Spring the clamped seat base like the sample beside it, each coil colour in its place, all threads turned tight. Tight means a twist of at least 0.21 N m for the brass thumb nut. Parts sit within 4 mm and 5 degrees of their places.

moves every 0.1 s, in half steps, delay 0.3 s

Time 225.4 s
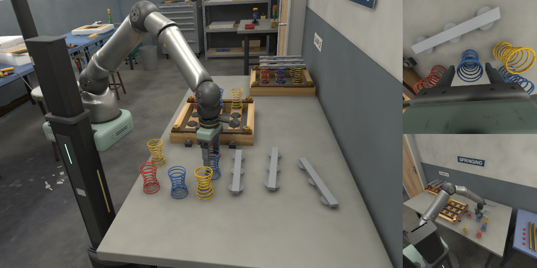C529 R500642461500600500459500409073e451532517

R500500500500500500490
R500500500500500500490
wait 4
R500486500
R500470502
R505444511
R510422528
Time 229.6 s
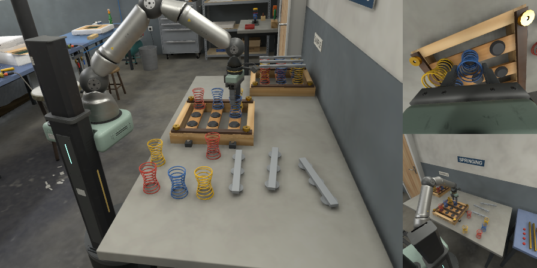C529 R528629552500600500459500409057e450528562

hold
hold
R500494500
R500480498
R495464489
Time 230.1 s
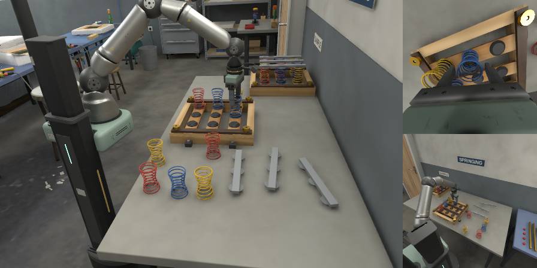C529 R528630552500600500459500409070e450528562

R489454474
R478458453
R466478427
R459492407500500500503
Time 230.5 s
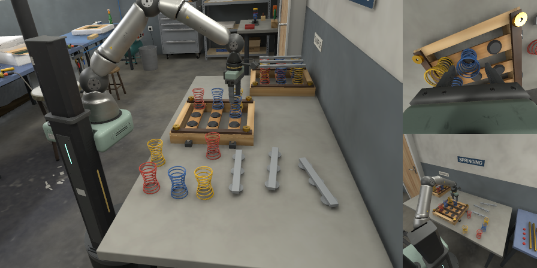C529 R527621548500600500459500409070e447524561

R454498395
R453502392
R453508392
R452522394
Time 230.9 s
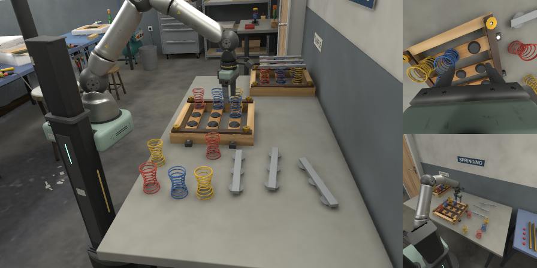C529 R519620530500600500459500409073e442519553

R452544394
R457556403
R463554418
R472540440
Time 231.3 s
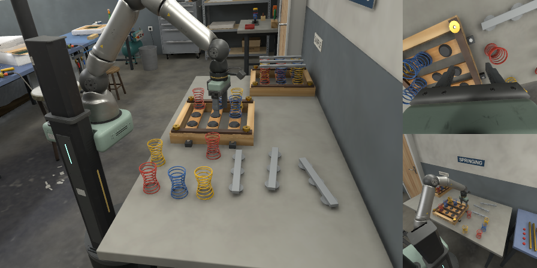C529 R508625506500600500459501409073e441518543

R483528461
R493514481
R497506492
hold
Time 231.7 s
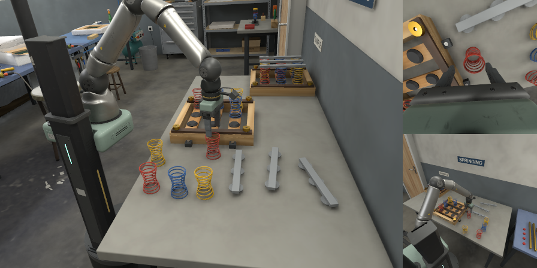C529 R502634493500600500459501409073e444521535

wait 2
R500502500
R500506500
R500510502
R500510502500502502500
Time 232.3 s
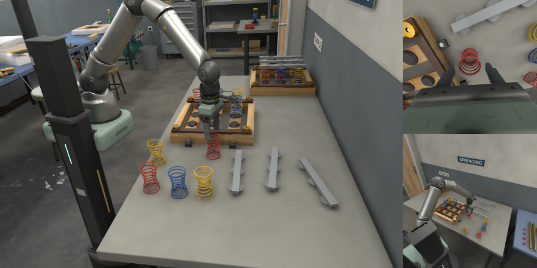C529 R502635491500600500459500409073e444521535

R500510500
R500510500
R500512500
R500512500
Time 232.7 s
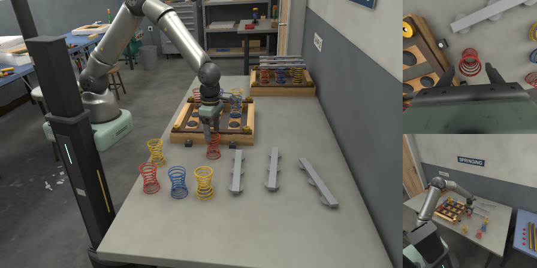C529 R502637492499600500458500409073e445522535

R500510500
R500510500
R500512500
R500512500
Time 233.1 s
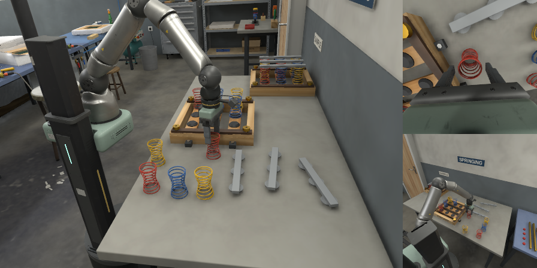C529 R502640492499600500458500409073e447523534

R500508500
hold
hold
R500500500500500500460
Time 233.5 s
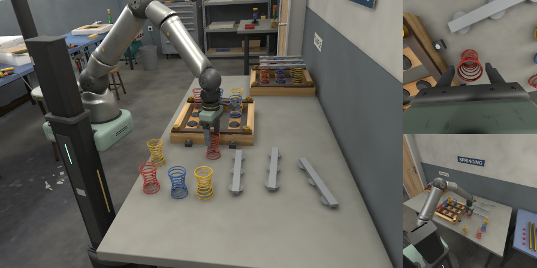C529 R502642492499600500458500409073e448524534

R500500500500500500460
R500500500500500500460
R500500500500500500490
R500500500500500500490
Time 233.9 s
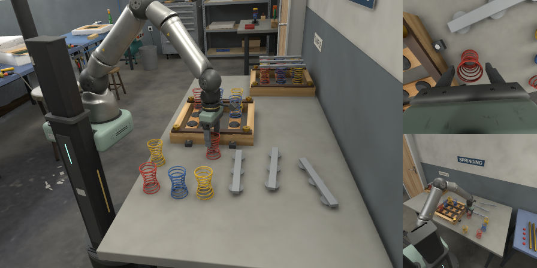C529 R502642492499600500458500409057e448525534

R500500500500500500490
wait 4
R500486502
R499470504
R501444518
R505424539
R505416567
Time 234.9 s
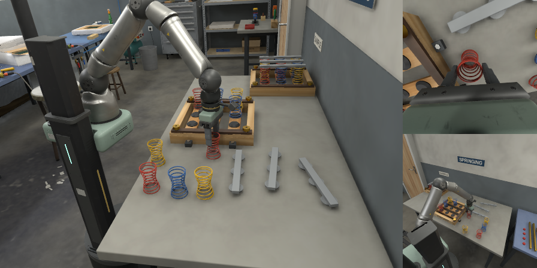C529 R502640492499600500458500409057e446523534

R506422590
R508444602
R508468612
R510488615
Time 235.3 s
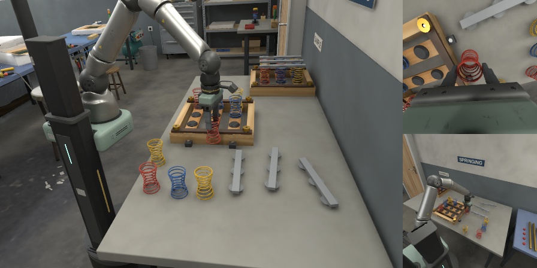C529 R502624503500600500458500409057e436515543

R508496614
R508504612
R509510608
R509524594
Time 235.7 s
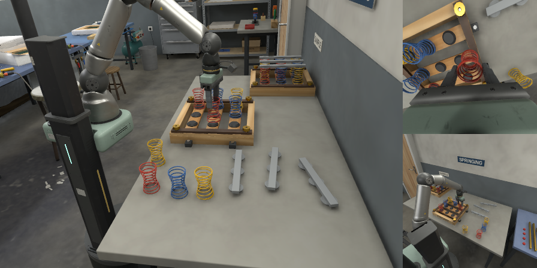C529 R504618527499600500458500409057e431512553

R505534576
R503530553
R504518531
R502510514
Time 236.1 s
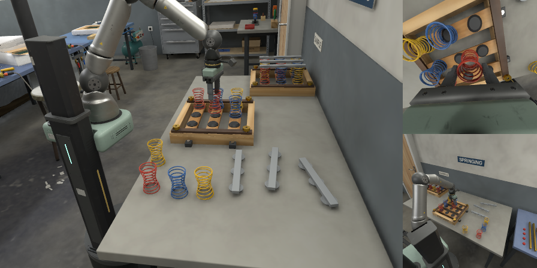C529 R506622549499600500458500409057e432513561

hold
hold
hold
hold
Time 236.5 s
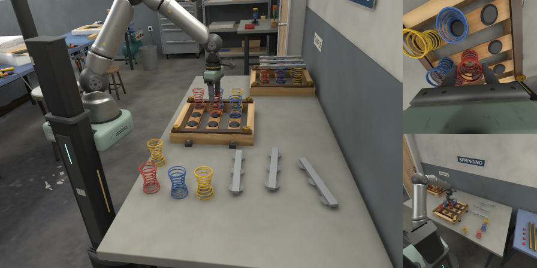C529 R507626556499600500458500409057e433515563

R500504498
R500510498
R500516500500498500500
R500516500
R500512500
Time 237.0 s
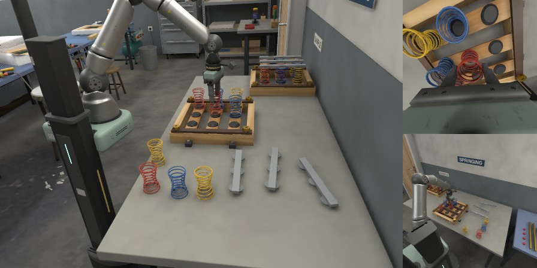C529 R507626555499600500458500409057e434515562

R500508500
hold
hold
R498500500
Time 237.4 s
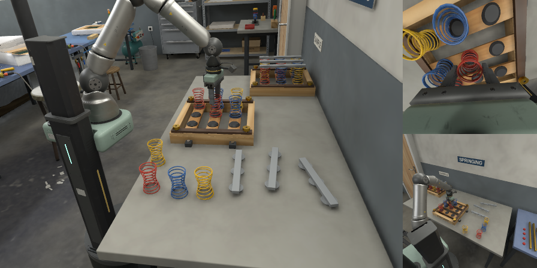C529 R507629555499600500459500409057e435516563

hold
R500500500500500500513
hold
hold
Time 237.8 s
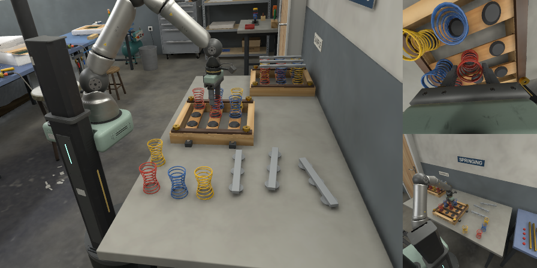C529 R506630555499600500459500409057e435516563

hold
R500498500
R500486500
R498472498
R488460486
R476454470
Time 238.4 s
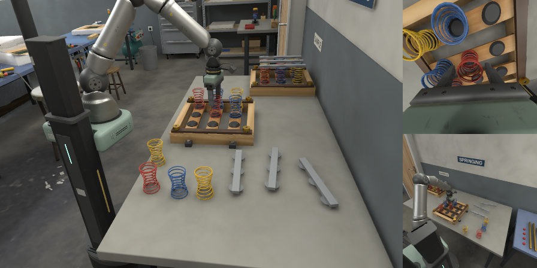C529 R506629555499600500459500409070e435516563

R457466447
R442486427500500500503
R431496416
R428498409
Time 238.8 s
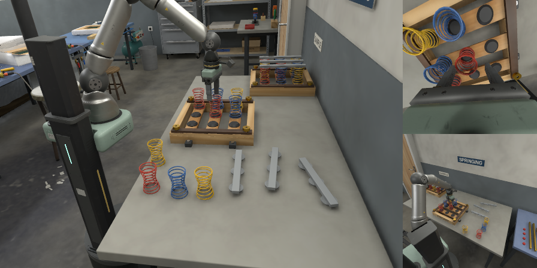C529 R503620551500600500459500409070e427510559

R426500409
R426500409
R426500409
R426502409
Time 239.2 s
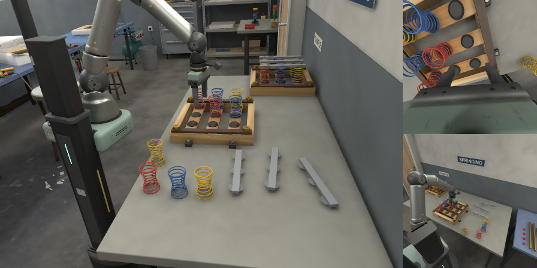C529 R488619532500600500459500409073e417505550

R424506408
R426512409
R428532411
R431552416
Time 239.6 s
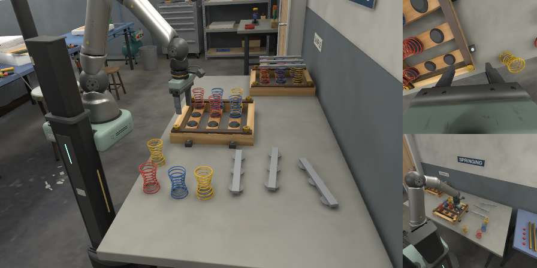C529 R471620512500600500459500409073e410502543

R440556425
R450548438
R465534459
R479520475
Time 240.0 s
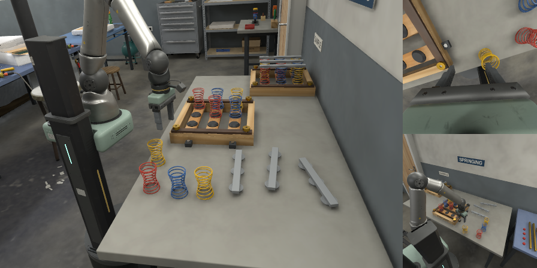C529 R456628493500600501459500409073e414504537

R491510489
hold
R500500500
hold
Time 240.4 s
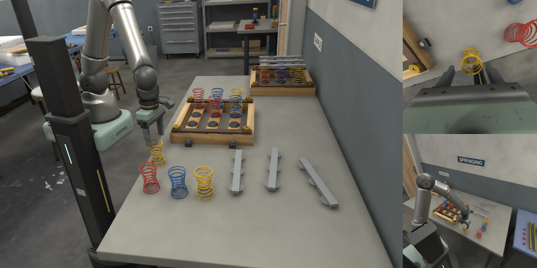C529 R449635484500600500459500409073e418506532

hold
R502504500
R500508500
R500510500
R500512500
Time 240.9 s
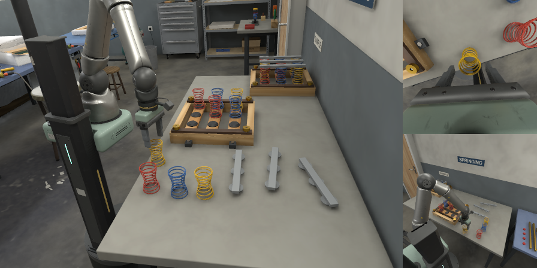C529 R449635484500600500459500409073e418506532

R500512500
R500512500500502498500
R500510500
R500510500500500500500
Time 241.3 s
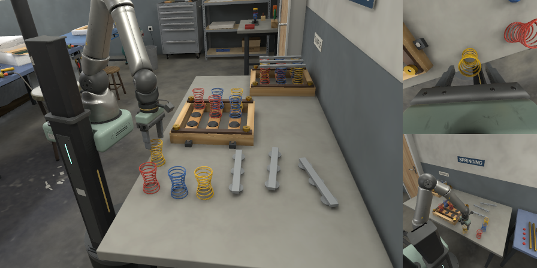C529 R449637484500600500459500409073e420507531

R500510500
R500512500
R500512500
R500510500
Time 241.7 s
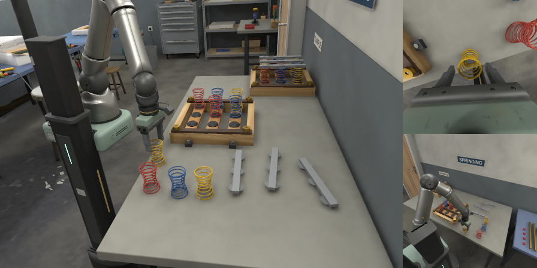C529 R449640484500600500459500409073e422508530

hold
hold
R500500500500500500460
R500500500500500500460
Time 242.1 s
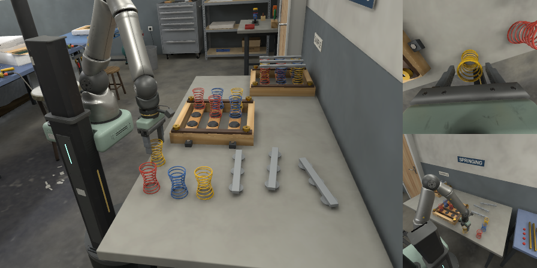C529 R449642484500600500459500409073e423509529

R500500500500500500460
R500500500500500500490
R500500500500500500490
R500500500500500500490
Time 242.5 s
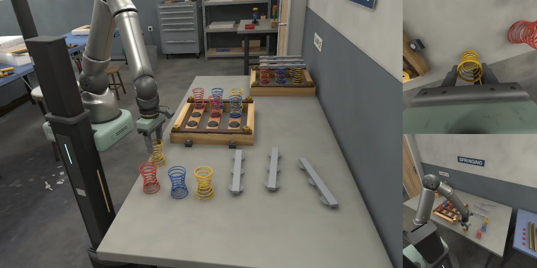C529 R449642484500600500459500409056e423509529

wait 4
R507488511
R512472526
R522448547
R531428567
R537420580500500500490
R541422585500500500490
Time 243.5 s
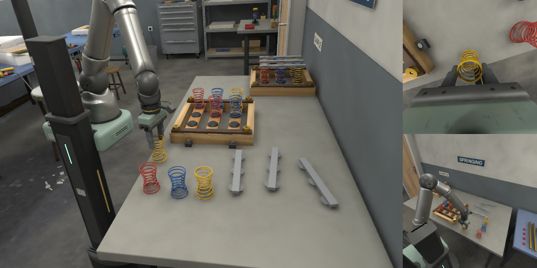C529 R451636490500600500458500409055e418506535

R544432591500500500490
R547448598
R548470602
R548488602
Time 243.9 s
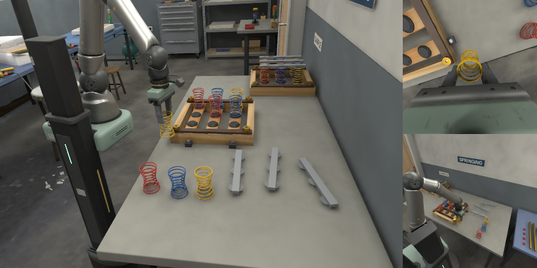C529 R460619509500600500459500409055e401500543

R548498604
R550502602
R548512602
R547524598e548514529
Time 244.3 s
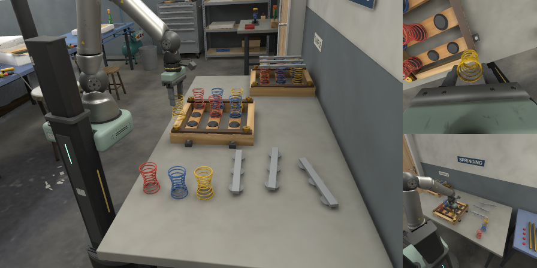C529 R471615531500600500459500409055e401500547

R541536585
R533542567
R522534546
R512520526
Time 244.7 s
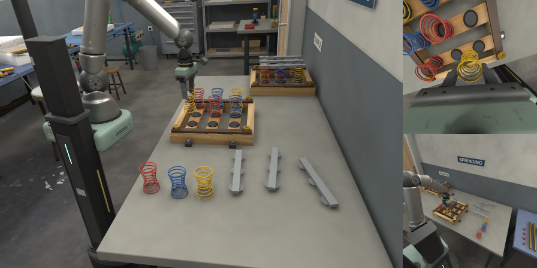C529 R481620552500600500459500409055e411503554

R505508511
hold
hold
hold
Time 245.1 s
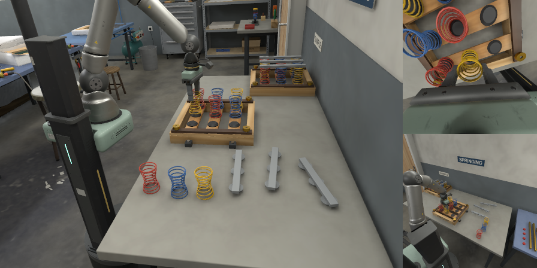C529 R484625559500600500459500409055e417506558

R500506498
R500512498
R500516498
R500516500
R502512500502500500500
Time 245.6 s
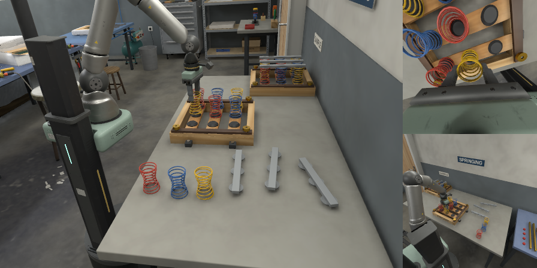C529 R484627559500600500459500409055e418506558

R500508500
R500504500
hold
hold
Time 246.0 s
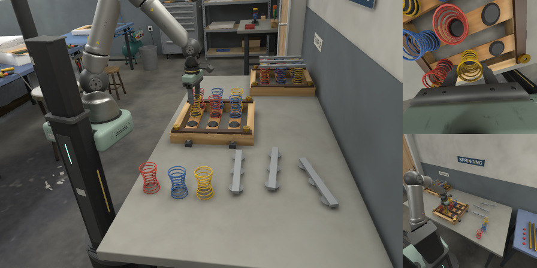C529 R484629559500600501458501409055e420507558

R500502500500500500515
hold
hold
hold
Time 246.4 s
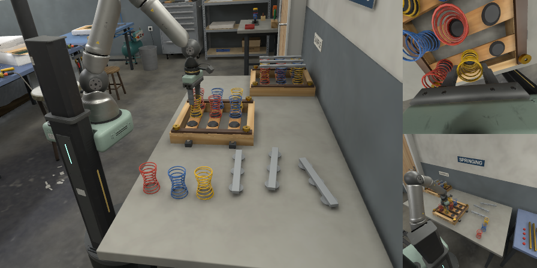C529 R484629559500600500458501409065e420507558

R500492500
R502482498
R509462491500498500500
R523440477500496500500
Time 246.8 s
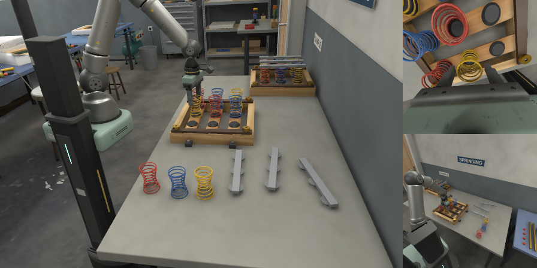C529 R484629559500600501458501409070e420507558

R542434459500494500500
R561448442500490502500
R574476432500488502503
R579508426500486500500
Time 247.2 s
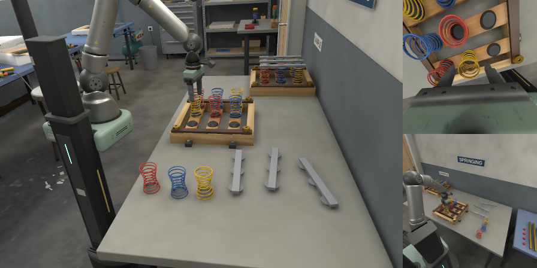C529 R488619555500600501460501408070e417505555

R575538430498486500500
R566558437498488500500
R551562453500492498500
R535554467500494498500
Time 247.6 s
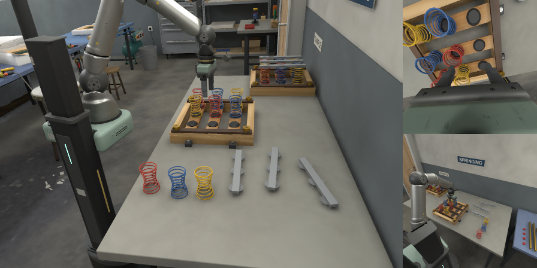C529 R504617540499600500469500405073e431512553

R519540482
R509526493
R502514498
R500504500
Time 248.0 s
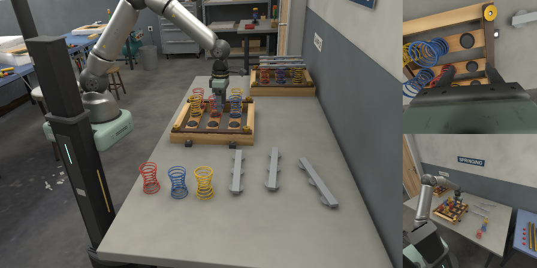C529 R514629531499600500475500403073e443519550

hold
hold
hold
B498499496
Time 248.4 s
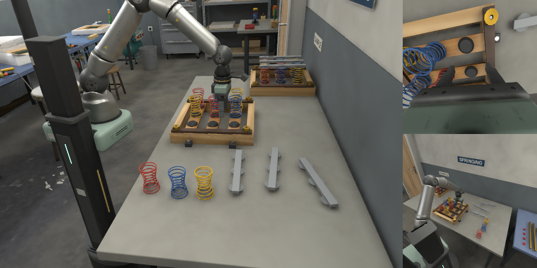C529 R514631530500600500475500403073e444520550

B492497485
B483496470
B474493456
B468489444
B464487436
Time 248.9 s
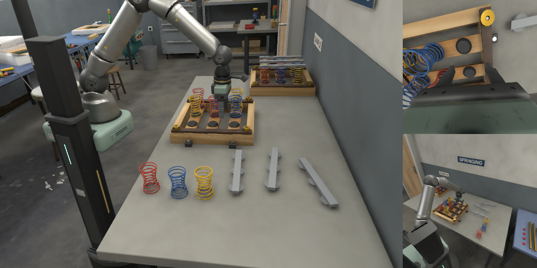C529 R514631524500600500472500404073e443520544

B462485431
B462483431
B466481435
B471482443
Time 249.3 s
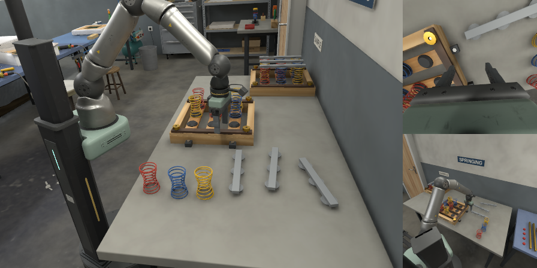C529 R508631485500600500456500410073e442520515

B477485453
B485488467
B492494482
hold
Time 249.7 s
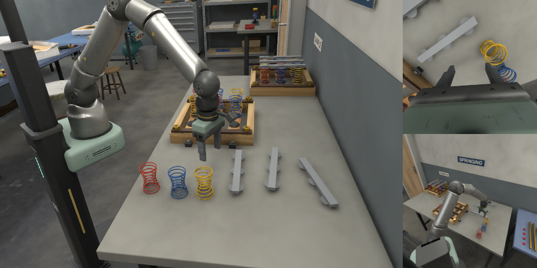C529 R496631445500600500440500420073e438520488

hold
hold
hold
hold
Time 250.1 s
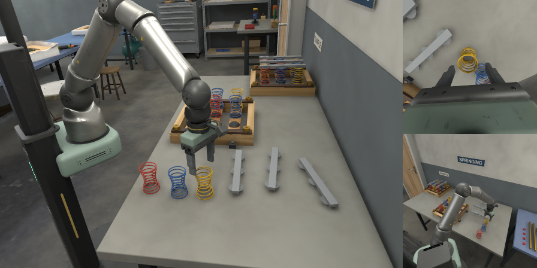C529 R493631435500600500436500423073e437520484

hold
R502508502
R501518504500498500500
R502518502
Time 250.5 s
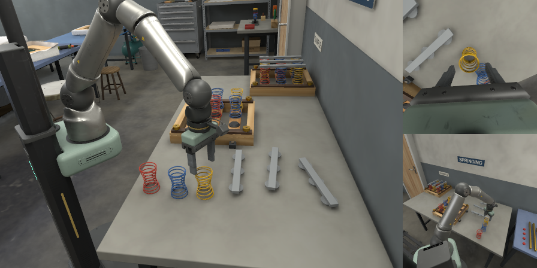C529 R493631435500600500436500423073e437520484

R500512500
R500508500
hold
hold
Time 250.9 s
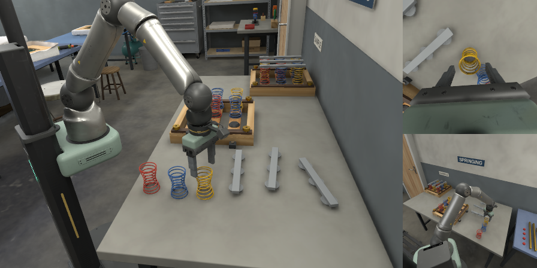C529 R493635436500600500437500423073e439521483

hold
R502502500
R502506500
R500510500
R500510500
R500510500
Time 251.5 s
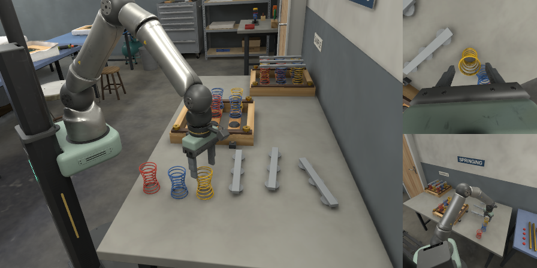C529 R493635436500600500437500423073e439522483

R500510500
R500510500
R500512500
R500512500
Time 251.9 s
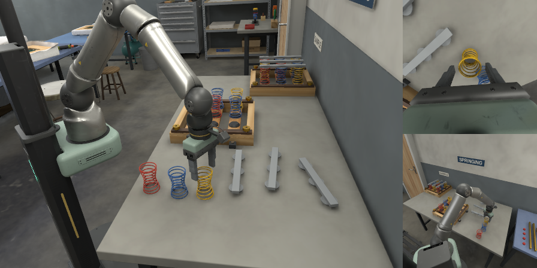C529 R493638436500600500437500423073e440523482

R500510500
R500510500
R500510500
R500508500
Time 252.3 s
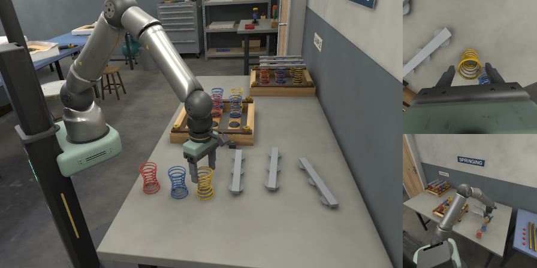C529 R493640436500600500437500423073e441524482

hold
hold
R500500500500500500460
R500500500502500500460
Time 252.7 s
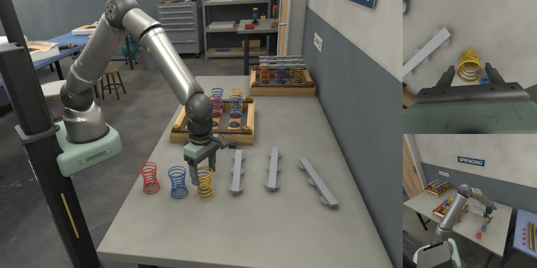C529 R493642436500600500437500423073e442525482

R500500500500500500460
R500500500500500500490
R500500500500500500490
R500500500500500500490
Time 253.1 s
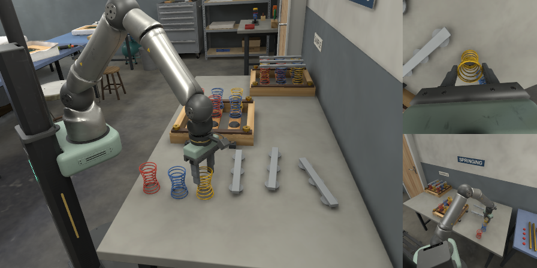C529 R493642436500600501437500423057e442525481

hold
hold
hold
hold
